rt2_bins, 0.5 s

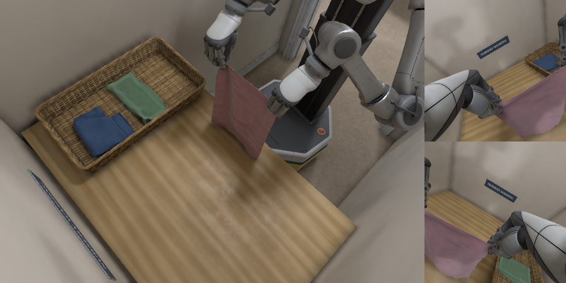R 631 22 352, 5 14 -99, 99 13 7, 0, tips 17 42 136, 27 54 136, 6 51 135, -11 51 132. L 603 225 353, 9 -13 -99, -99 -13 -7, 0, tips 17 -40 136, 24 -54 135, 6 -52 136, -11 -51 131. Base. Camera 1070 496 1089, -31 -34 -89, -80 60 6

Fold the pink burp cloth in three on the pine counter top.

0 144 130 120 127 132 128 254 128 127 129 128 128 128 128 128 128 128 128 128 144 130 119 128 132 128 255 128 128 128 128 128 128 128 128 128 128 128 128 128 128 128
